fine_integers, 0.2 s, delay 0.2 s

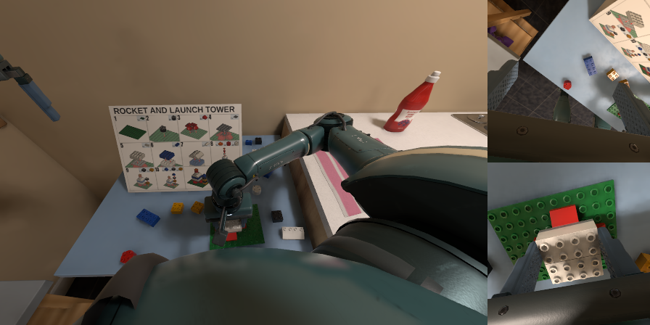R 291 -106 853, 1 1 -100, 39 92 2, 63. L 559 208 1139, 0 1 -100, 0 -100 -1, 110. Base. Head -30 46. Camera 99 -40 1309, 60 -35 -72, -50 -87 0
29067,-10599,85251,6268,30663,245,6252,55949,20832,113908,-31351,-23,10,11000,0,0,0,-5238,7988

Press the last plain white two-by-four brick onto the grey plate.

29055,-10642,85153,6320,30772,148,7651,55942,20814,114030,-31352,-15,-2,11000,1,0,2,-5240,7987
